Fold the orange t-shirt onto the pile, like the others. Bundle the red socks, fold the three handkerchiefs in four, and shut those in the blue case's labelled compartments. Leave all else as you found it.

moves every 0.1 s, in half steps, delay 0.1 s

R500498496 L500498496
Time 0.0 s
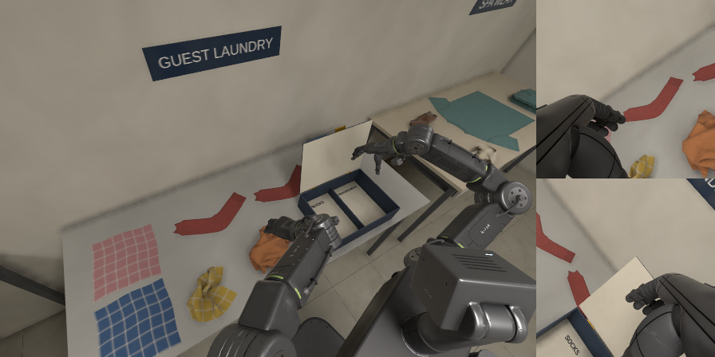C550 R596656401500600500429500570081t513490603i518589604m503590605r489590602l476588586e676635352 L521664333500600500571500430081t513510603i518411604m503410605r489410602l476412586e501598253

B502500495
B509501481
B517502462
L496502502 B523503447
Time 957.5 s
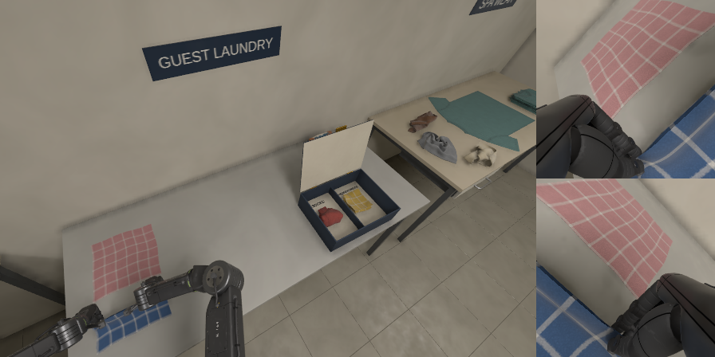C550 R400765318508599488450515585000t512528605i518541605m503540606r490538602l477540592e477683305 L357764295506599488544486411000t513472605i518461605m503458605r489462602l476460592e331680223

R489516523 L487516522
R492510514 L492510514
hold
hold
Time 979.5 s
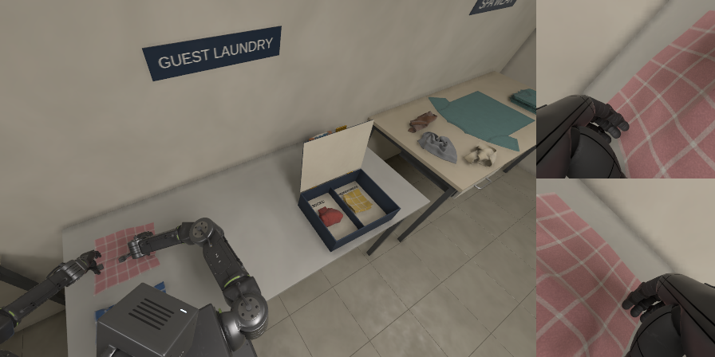C550 R375767367500600501452499588064t513501605i518577605m503577605r490577603l477578591e458695347 L331767345500600501541501409064t513499605i518423605m503422605r490423602l477421590e334684259

R491502508500498500500t500513500i500493500m500497499 L496504519498508499500t500489500i500506500m500503499
R486506513498498499500t500502500i500498500m500498500r500499500 L493506524498512499500t500497500i500502500m500501500e510512527
R486506513t500511500i500494500m500496500r500499500 L493506524499512502500t500501500i500499500e509518524
R488508509498498499500t500496500i500502500m500499500e488520484 L494508518500510500500i500497500
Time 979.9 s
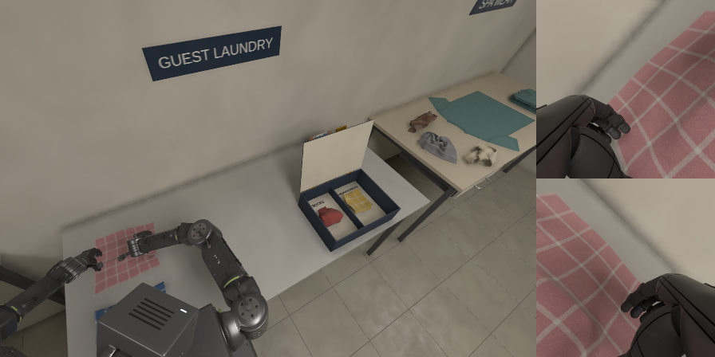C550 R373768369500600500452500588054t513507605i518573605m503575605r490576602l477577591e456696346 L330768348501600499537499407055t513493605i518426606m503424605r490423602l477421590e335684262

R493510505e492526486 L497510512
R499516502m500501500e497528489 L500514507
R503518499i500501500e496526491 L503516502
R503518499e499526490 L503516499t500501500
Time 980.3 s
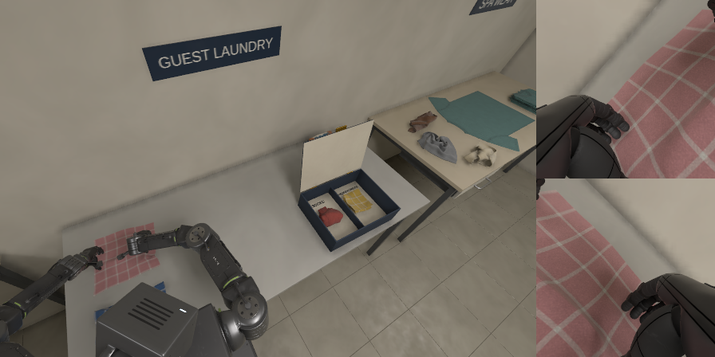C550 R372770370501600499451501587057t513505605i518575605m503574605r490575602l477577591e455699344 L329770351501600499533499406061t512497605i518424606m503424605r490423602l477421590e336687264

R503514499e501524491 L503514499
R504514498e501524491 L503514499
R503512499e501522491 L503512499
R503512499e501518491 L504510498
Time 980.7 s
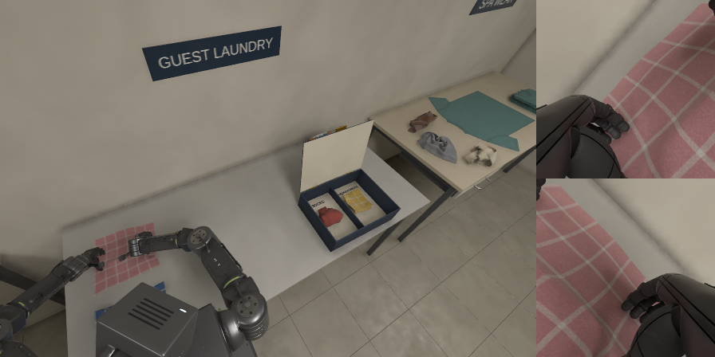C550 R372773370501600499451501587058t513504605i518575605m503575605r490575602l477577591e455704343 L329773351501600499534499406062t512498605i518424606m503424605r490423602l477421590e337689265

R503510499e498516492 L504510498
Re501514494
hold
hold
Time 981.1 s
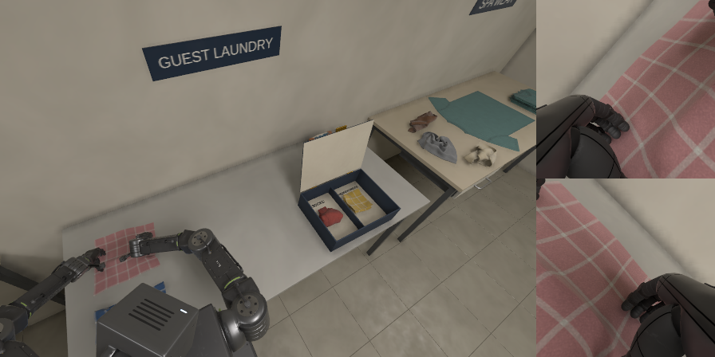C550 R372774370500600500451500587058t513504605i518575605m503575605r490575602l477577591e455706342 L329774351500600500534500406062t512498605i518424606m503423605r490423602l477421590e337690265

hold
Rt500501500i500497500m500497501r500498500l500495501 Lt500499500i500502500m500503500r500502500l500502501
Rt500504500i500495500m500495501r500496500l500493501 Lt500497500i500504500m500505501r500504500l500505501
Rr500496500 Li500504500
Ri500495500m500495500r500495500l500496500 Lt500496500i500504500m500505501r500504500l500504501
Rt500504500i500495500m500495500r500495500l500496500 Lt500497500i500504500m500505500r500505500l500505500
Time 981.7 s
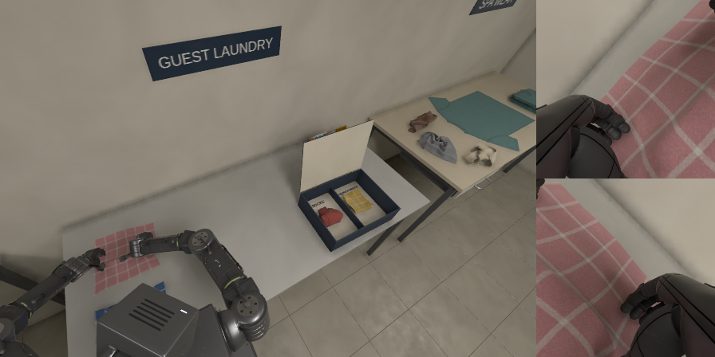C550 R372774370500600500451500587052t513507605i518571605m503572605r490571602l477570592e455706342 L329774351500600500534500406056t512496605i518427605m503426605r490427602l477426592e337690265

Ri500495500m500495500r500495500 Lt500497500i500504500m500505500l500505500
Rt500504500i500495500m500495500r500495500l500496500 Lt500497500i500504500m500505500r500505500
Rt500504500i500495500m500495500r500495500l500496500 Lt500496500i500505500m500505500r500505500l500504500
Rt500504500i500495500m500495500r500494500 Li500505500m500505500r500505500l500505500
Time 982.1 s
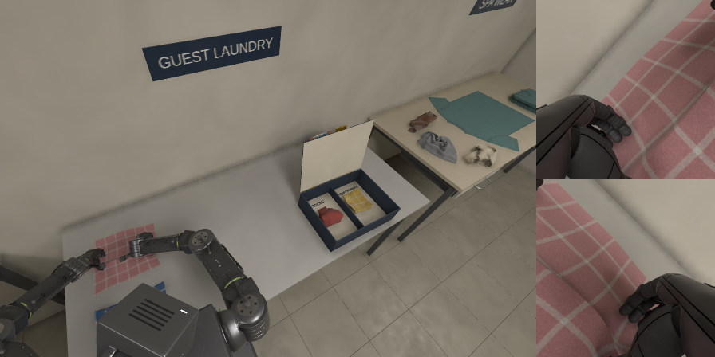C550 R372774370500600500451500587045t513510605i518567605m503567605r490565603l477565592e455706342 L329774351500600500534500406049t512492605i518431605m503431605r490432602l477432592e337690265

Rt500504500i500495500m500495500r500494500l500496500 Lt500496500i500505500m500505500r500505500l500505500
Rt500504500i500495500m500495500r500494500l500496500 Lt500496500i500505500m500505500r500505500l500505500
Rt500505500i500495500m500495500r500494500l500496500 Lt500495500i500505500m500505500r500506500l500505500
Rt500505500i500495500m500495500r500494500l500495500 Li500505500m500505500r500506500l500505500
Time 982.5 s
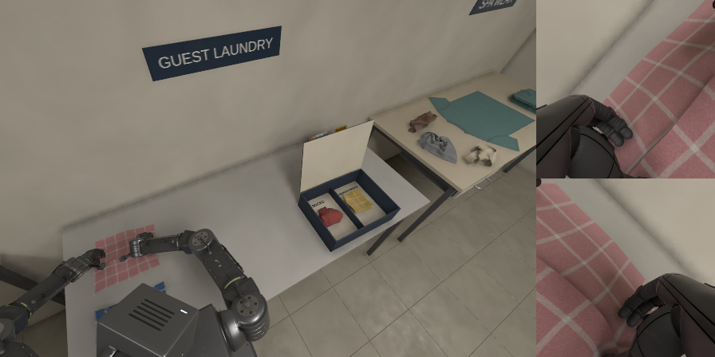C550 R372774370500600500451500587036t512513605i518563605m503561605r490558603l477561592e455706342 L329774351500600500534500406040t512489605i518436606m503436605r490438603l477438592e337690265

Rt500505500i500495500m500495500r500494500l500495500 Lt500495500i500506500m500505500r500506500l500505500
Rt500506500i500495500m500495500r500494500l500495500 Lt500495500i500506500m500505500r500506500l500505500
Rt500506500i500495500m500495500r500494500l500494500 Lt500495500i500506500m500505500r500506500l500505500
Rt500506500i500495500m500495500r500494500l500494500 Lt500494500i500506500m500505500r500506500l500505500
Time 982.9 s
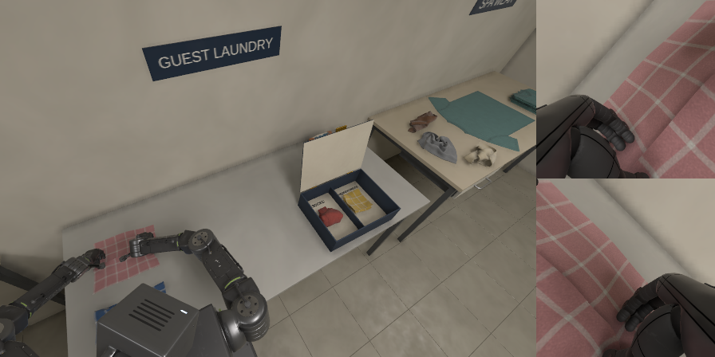C550 R372774370500600500451500587026t512518605i518558605m503555605r490551603l477555592e455706342 L329774351501600500534500406029t512484605i517442606m503442605r490446603l477444592e337690266

Rt500507500i500495500m500495500r500494499l500494500 Lt500494500i500506500m500505500r500506500l500505500
Rt500507499i500495500m500495500r500494499l501494500 Lt500493500i500506500m500505500r500506500l500505500
Rt501508499i500495500m500495500r500494500l501494500 Lt500493500i500506500m500505500r500506499l500505500
Rt501507500i500494500m500495500l500494500 Lt500493500i500506500m500505500r500506499l500505500
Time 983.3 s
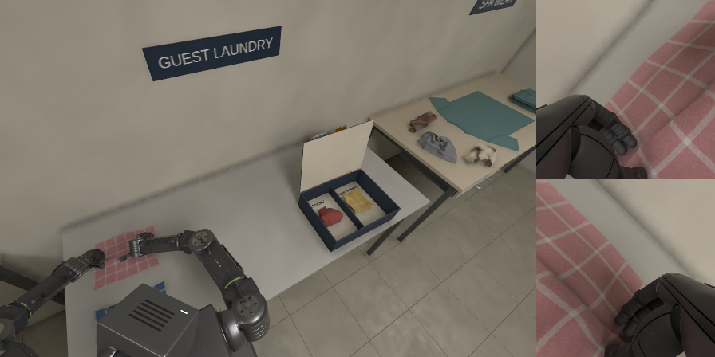C550 R372774370501600500451501587017t512523605i518553606m503550605r490545602l476548592e455706342 L329774351501600500534500406019t512479605i517448606m503447605r490452603l477449592e337690266

Ri500494500m500495500r500495500l500494500 Lt500493499i500506499m500505500r500506500l500505500
Rt500505500i500494500m500495500l500495499 Lt501493499i500507499m500505500l500505500
Rt500507500i500494500m500495500 Lt501493499i500506499m500505500r500505500l500506500
Rt500508499i500494499m500495500 Lm500505500
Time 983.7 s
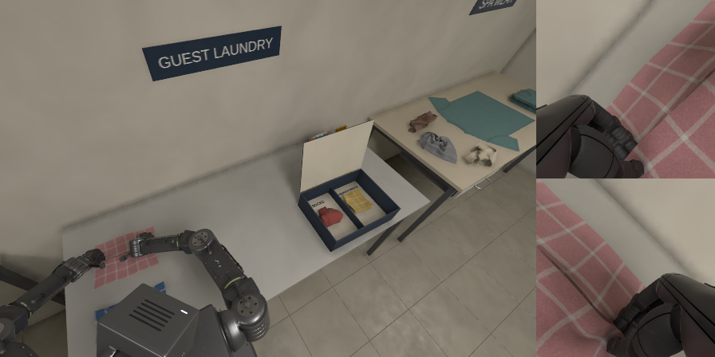C550 R372774370500600500451500587005t513528605i518547606m503544605r489541603l477541592e455706342 L330774351501600500534499406005t512472605i518455605m504453605r490459603l476455592e337690266

Rt500503499i500493498m500495500 Lt500495500i500505499m500505500
Rt500507498i500496499m500499499 Lt500494500m500505500l501502500
Rt501512496i499494498m500498498 Lt500498500m500505500
Rt501517495i499492497m501498498 Lt501492498m500502499
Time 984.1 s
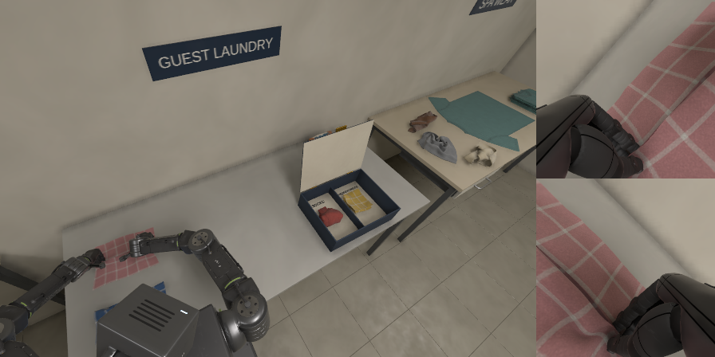C550 R372774370501600500451501587001t513529605i518544606m503540605r489540603l477540591e455706342 L330774351501600500534500406000t512470606i518457606m503459606r490462602l476460592e337690266

Lt501486496i499507497m500503498
Lt501484495i499508497m500503498
hold
hold
hold
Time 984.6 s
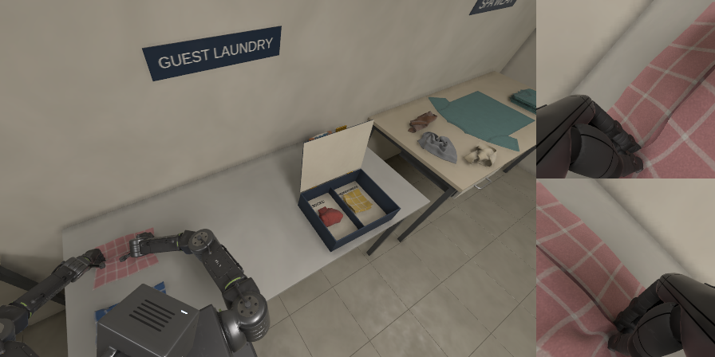C550 R372774370501600500451501587000t513531605i518544606m504542605r489540603l477540591e455706342 L330774351501600500534500406000t513469605i518458606m503459606r490462602l477461592e337690266

Lm501504498
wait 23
R503494499 L501492498
R503480499 L502480497
R503466499 L502464497
R504452498501498503500 L505452496
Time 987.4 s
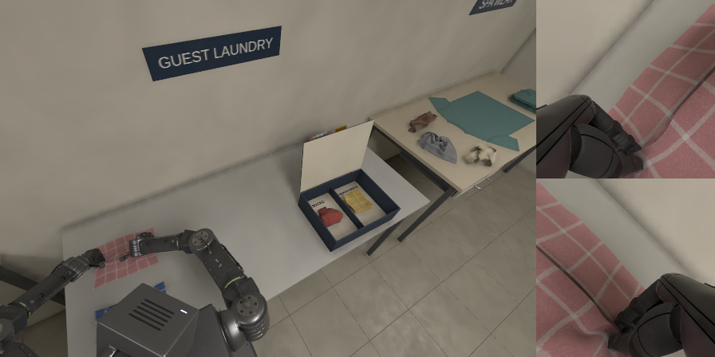C550 R372773370501600499451501587000t513531605i518544606m504542606r489540603l477540591e456705343 L329773351501600499534499406000t513469605i519458606m503459606r490462602l477461592e336688264

R506446494 L506444494
R507444495 L507442492
R507444492500498500500 L509444489502498501500
R508446491e508468514 L508444486
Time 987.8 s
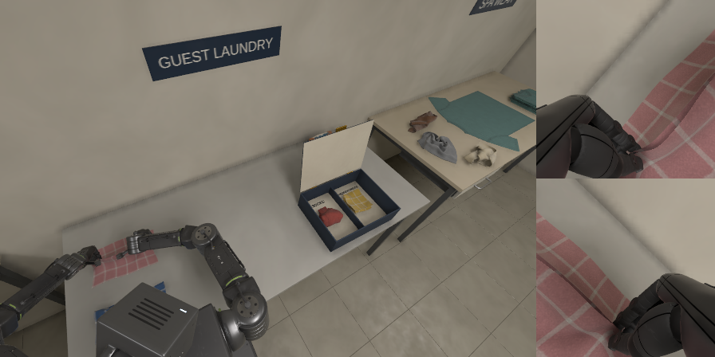C550 R372764369500600500450500587000t513531605i518544606m504543606r490538602l477540591e459701346 L330763350500600500534500406000t513469605i519458606m503460606r490462602l477461592e334683261

R510444487500498500500 L512446484500498500500
R511446485500498500500 L513446482500498500500
R513448485 L515448479e495470481
R514450480500496500500 L515450474500496500500
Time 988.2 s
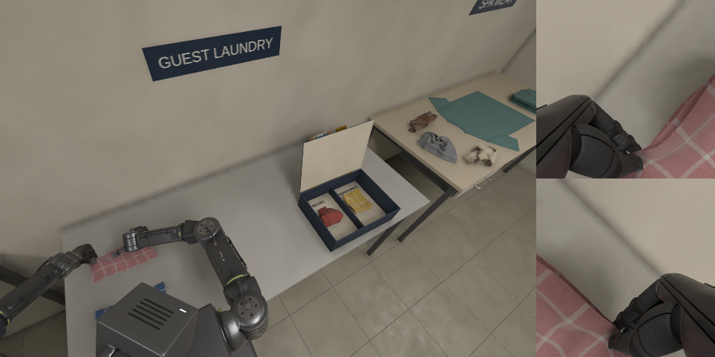C550 R373755367500600500449500586000t513531605i518544606m504543606r490538602l477540591e461696349 L331755348500600501535500406000t513469605i519458606m503460606r490462602l477461592e333680257

R517456475 L517454471
R519460472500496500500 L519460467498496499500
R519466467e515468511 L524466463
R523470465498496499500e508460509 L526470459498496499500
